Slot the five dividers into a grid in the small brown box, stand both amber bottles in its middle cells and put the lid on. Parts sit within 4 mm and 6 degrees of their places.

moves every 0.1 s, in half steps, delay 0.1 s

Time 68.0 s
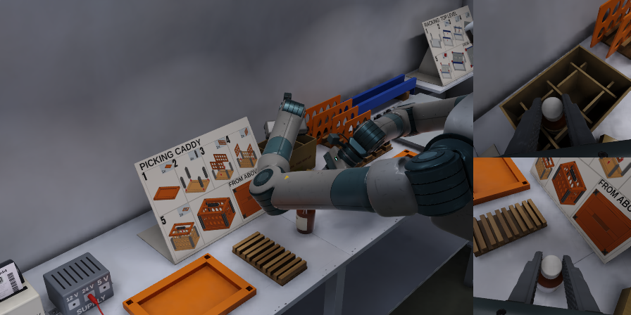C529 R539716578434575494492501600033e634685647 L528714662491575565599500514033e517679536

R500500497502500499490
hold
hold
hold
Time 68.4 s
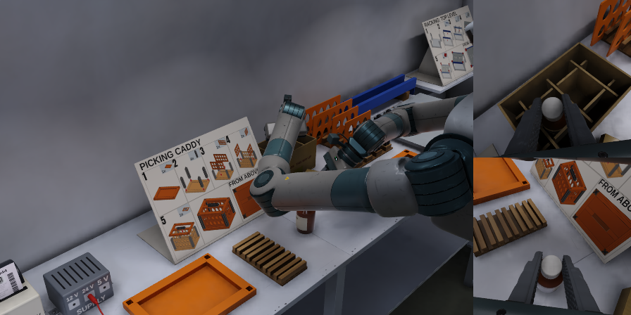C529 R539716578434575494492501600033e634685647 L528715662491576565599500514033e517680536

hold
L502498499500500500513
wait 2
L500498497
L500490497
L500478497
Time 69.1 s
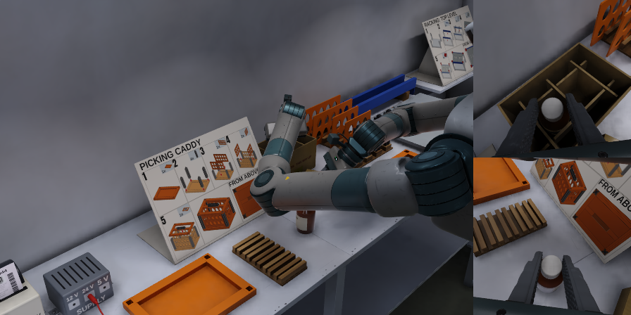C529 R539716578434575494492500600033e634685647 L528715662491576565599500514046e517679536

R502490499 L500454494
R500472497 L501426492
R500438497 L496408474
R500398497 L492404446
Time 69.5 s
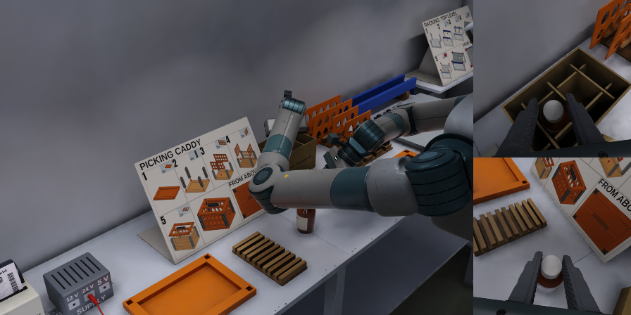C529 R539715578434575495492500600033e632683647 L528708662491576565599500514046e515675537

R502368499e456418520 L486412411500502500500
R503354503501502502500e454400524 L480424380500504500500
R501362520501506502500e469402525 L474436358500506500500
R500382545501512502500e491416526 L468446345500506500500
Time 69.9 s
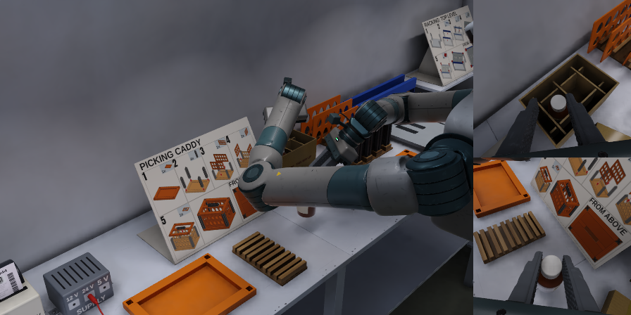C529 R539696579434575495493500600033e625670650 L526695649491575565599500513046e505672526

R497410585501522502500e520432533 L464454340500508500500
R497442622500532500500 L460460341
R498464653500542500500 L456468340500506500500
R498480671498546501500 L453472339499506498500
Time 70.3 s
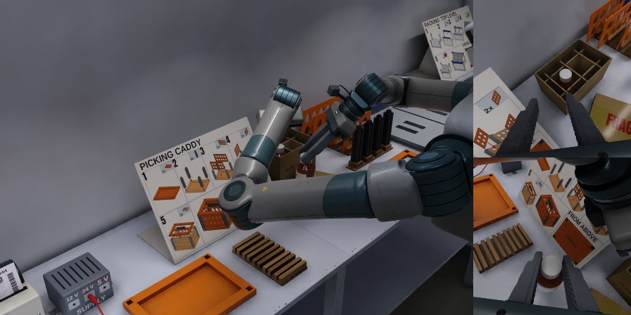C529 R539683592434575503504500600033e630661655 L520687624493575566599500510046e494671505

R500486680501548502500 L450476339499506498500
R500490683501548502500 L446480340499508498500
R500492683501550502500e562488523 L444484342
R501492684501550502500 L441486344500506500500
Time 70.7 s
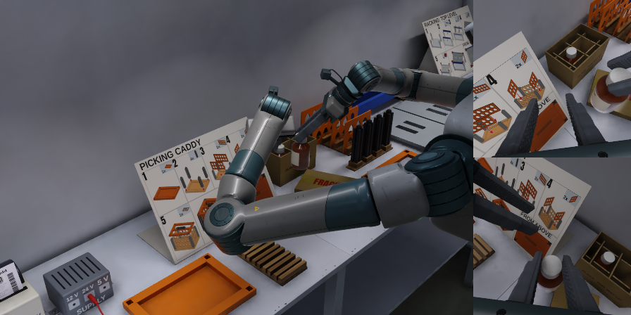C529 R538681620437575519529500596033e641659660 L512684600495574567600500507046e488669479

R501492684501550502500 L446490362500506500500
R503490683503550500500 L457492389
R503494677503548500500 L471496424
R504500669501546502500 L484498458
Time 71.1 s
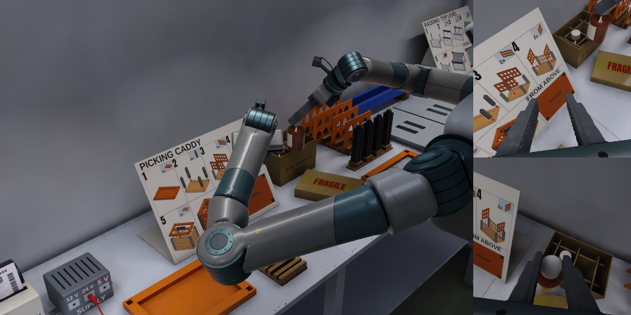C529 R538680649444575535554500584033e647657662 L503682579497574567600500504046e488666457

R505514639501538502500
R504534600501526502500
R505544557500516500500
R504544526
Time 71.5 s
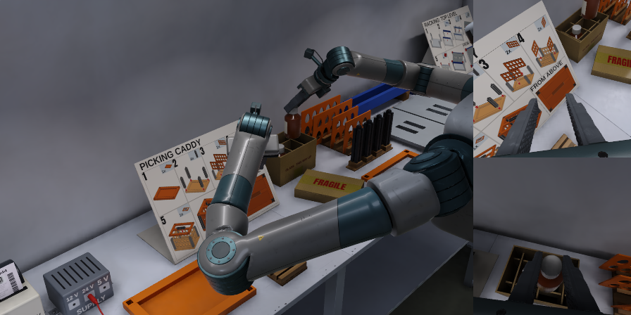C529 R538683670452575545569500572033e649659662 L502683576497574567600500504046e489666454

R502534506
hold
R502506499
hold
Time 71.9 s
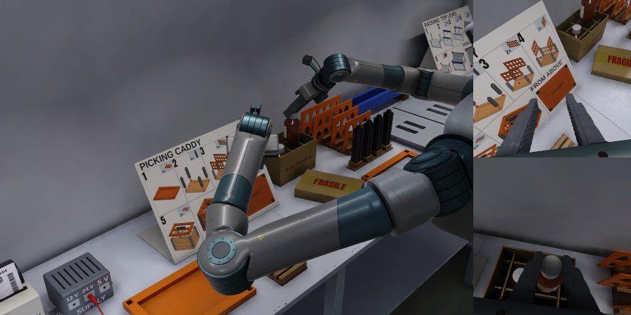C529 R538689672453575546571500571033e649661661 L502683576497574567600500504046e489666454

hold
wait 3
R503496497501500502500
R504496499 L503498500
hold
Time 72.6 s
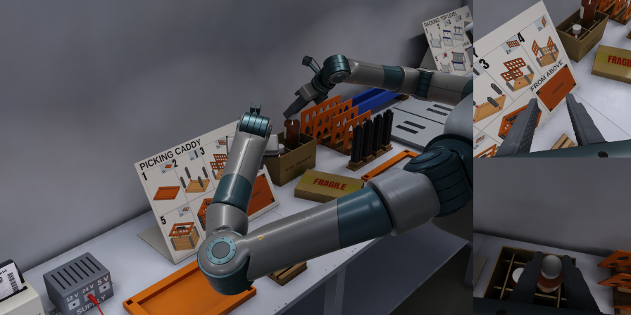C529 R538689672453575547571500571033e649661661 L502683576497574567600500504046e489666454

hold
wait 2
R502502499
R502510499
R502520499
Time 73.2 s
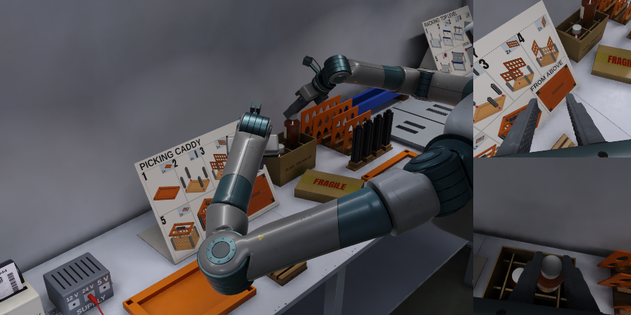C529 R538689672453575547571500571033e649662661 L502683576497574567600500504046e489666454

R502532499e503512497
R502548499
R503564500
R504580499
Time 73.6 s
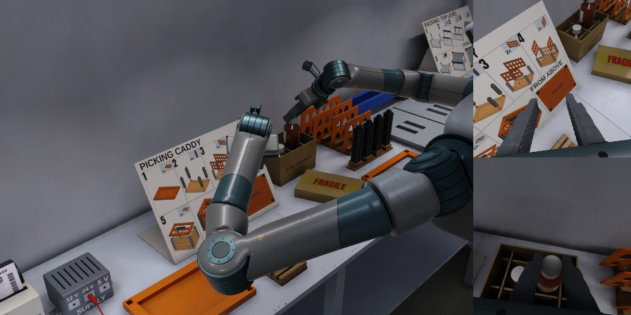C529 R538695672453575547571500571033e651665661 L502683576497574567600500504046e489666454

R503590497
R503588497
R503578497
R503558497
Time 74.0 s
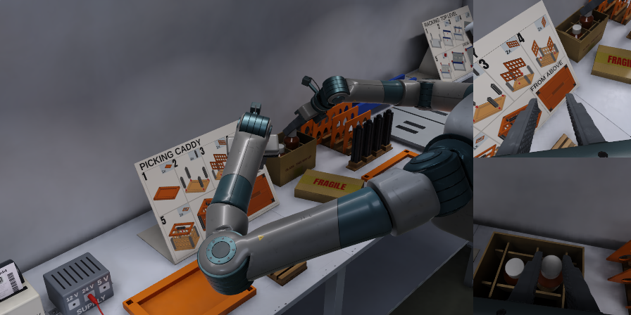C529 R538709672453575547571500571033e652672659 L502683576497575567600500504046e489666454

R503534497
R503516497
hold
hold
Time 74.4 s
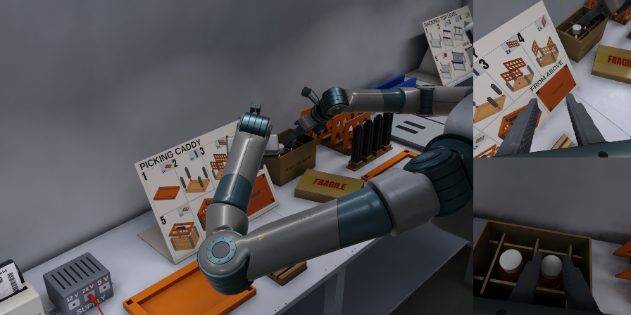C529 R538715672453575547571500571033e653674658 L502683576497574567600500504046e489666454

hold
hold
R502500499499500498513 L513508518497504500500
R502498499 L526520539496508501500
R502486499 L549540574491516502500
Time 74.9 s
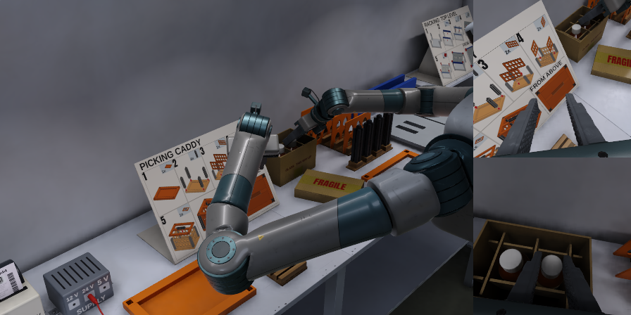C529 R538715672453575547571500571046e653674658 L503684578498575566600500502046e488666457

R503466500 L567556604487522503500
R509438498500504500500 L581568626484526503500
R520418493497508500500e491458514 L585572638483528504460
R553420478487524498500 L588574638483528504460
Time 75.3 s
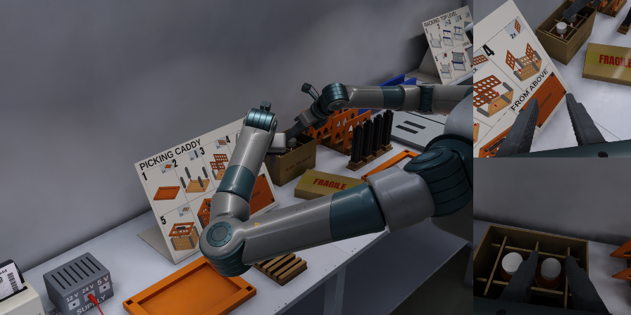C529 R539708672454575547572501570046e652671659 L513694596506580560599501490040e489672479

R586434465478540496500 L588574638483528504460
R623466446468558494500 L588574638483528504500
R648492435462570493500e526478512 L588576638483530504500
R660522427461576492500e540458518 L587576639483530504500
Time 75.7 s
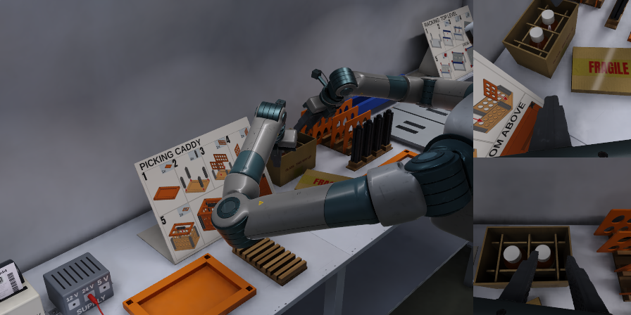C529 R554701665467583545587508549046e654667661 L527706618513586550597501474000e496675506

R663544422460576490460e552438523 L584574636484528506500
R655562410460574490460e550440520 L573574617486524505500
R643572397461572489463e543454516 L558572590490518504500
R623572377462570490500e522464510 L536564556494512502500
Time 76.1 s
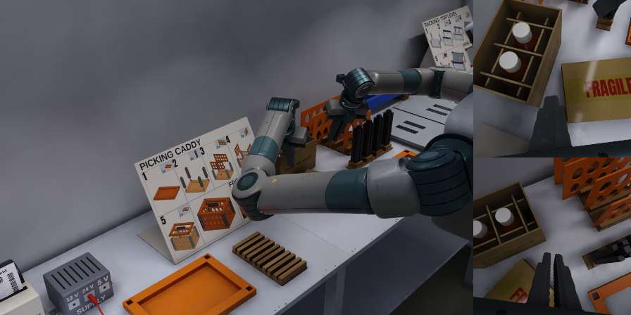C529 R578709652487592536599511510000e663659664 L539718638517590539592499460000e508674529

R603566360462568490500e498486501 L517550525
R580550343465564490500e479512497 L504532507
R563538334467558492500e460534487
R544534353472548492500
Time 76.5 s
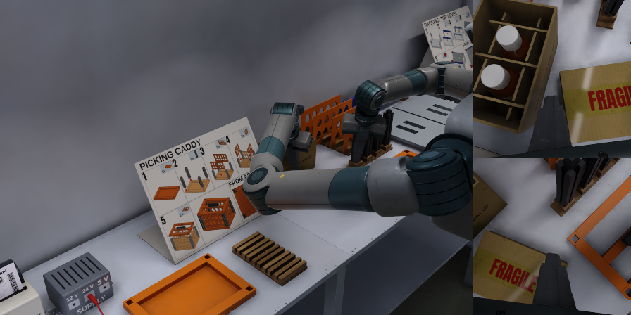C529 R592718630500598521596506474000e661658664 L541724641518591538591500458000e512676533

R529534382479536494500
R518536423486522496500
R509534455
R504524480
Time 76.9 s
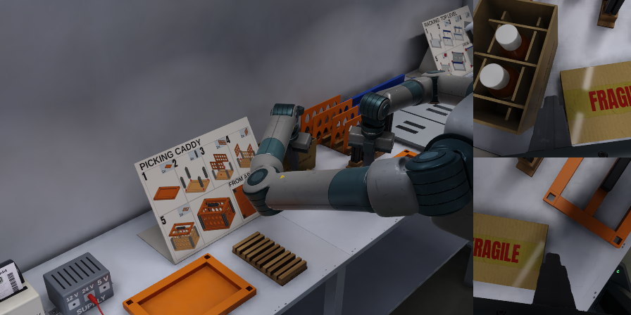C529 R596724616504599512591501459000e657665662 L541725641518591538591500458000e512677533

R502514490499502498500
hold
hold
hold
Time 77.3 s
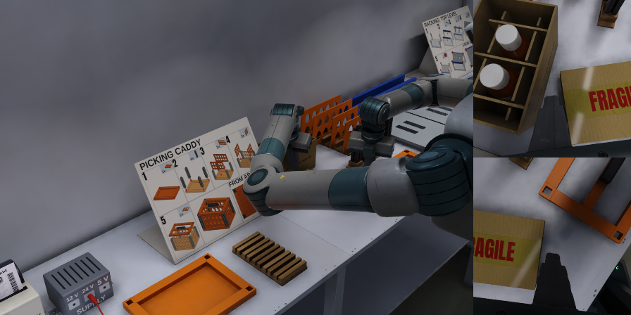C529 R596726615505599511591500458000e657666661 L541725641518591538591500458000e512677533

hold
hold
hold
R497498497 L499498496
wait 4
R500504497 L502502496
R499510498 L502510496
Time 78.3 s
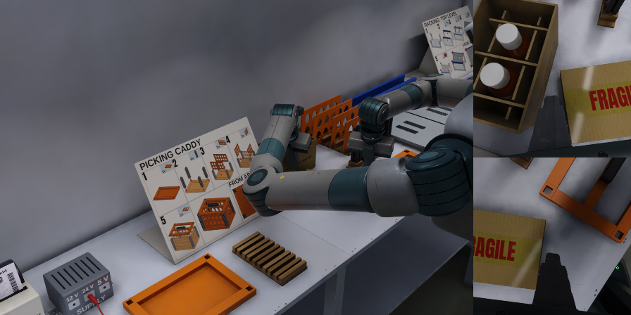C529 R596726615505599511591500458000e656666661 L541725641518591538591500458000e512677532

R499522498 L505522496
R497534500 L506534495
R496546498 L508546493
R496554498 L508552493
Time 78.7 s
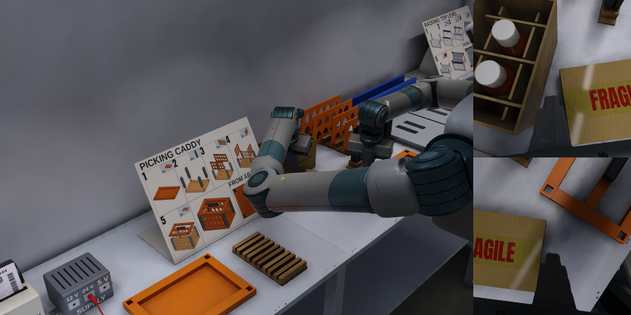C529 R595729615505599511591500458000e657669660 L541729641518591538591500458000e513679532

R494552500 L508552493
R493548501 L510546494
R489532502 L512532492
R487518503 L513516491
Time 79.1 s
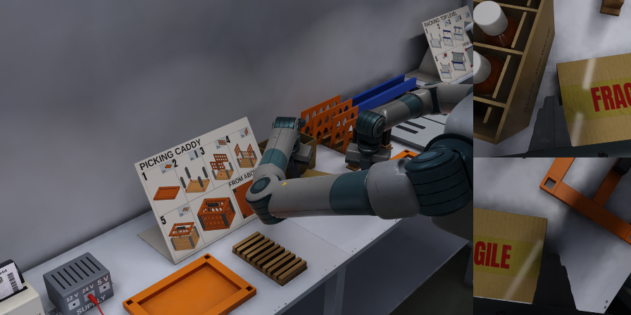C529 R594738615505599511591500458000e658673659 L543737640518591538591500458000e514683531

R487506503 L513506491
R490500504
L510500494500500500500
R491494502 L509496495
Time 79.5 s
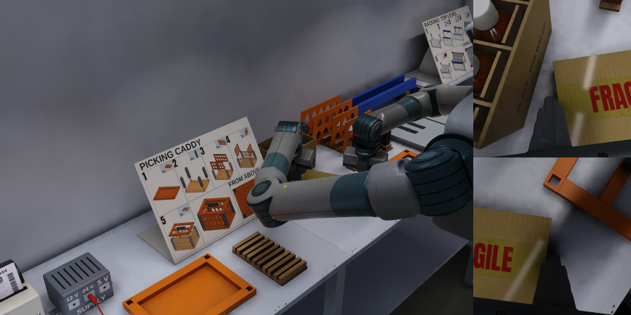C529 R593739616506599511591499458000e657674659 L544738640517591539591500458000e514684530

R494476502 L509478495
R495452504501498502500e494470511 L508454493499498498500
R503416516501488502500e501444520 L508418488500488497500
R512390529501474502500e514424525 L507390481502476499500
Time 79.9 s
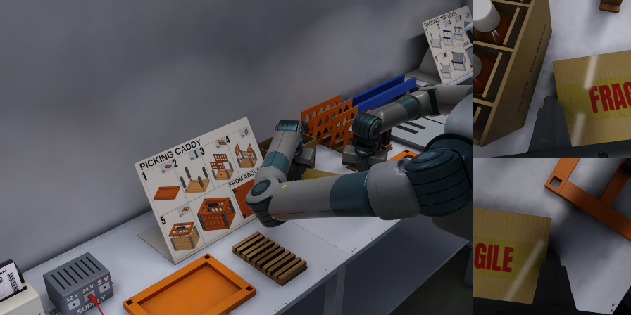C529 R593736616506599511591499459000e656670660 L544735640517591539591501459000e513682530

R518370545503462500500e530404532 L509372474503464497500
R520364557503454500500e542380533 L511366470503456497500
R512372569504448502500e548378527 L506374473503450497500
R500386579504446502500 L500390482502448496500
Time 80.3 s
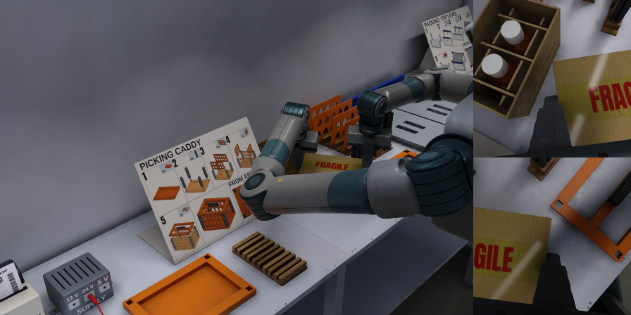C529 R596717623504599513597499478000e662654665 L543716636508590543598501478000e509675530

R484408594504446502500 L490412495502448496500
R467430608503446500500 L480434507503448495500
R448454623503446500500 L467458523505448496500
R431472634504446502500 L459478535505448496500
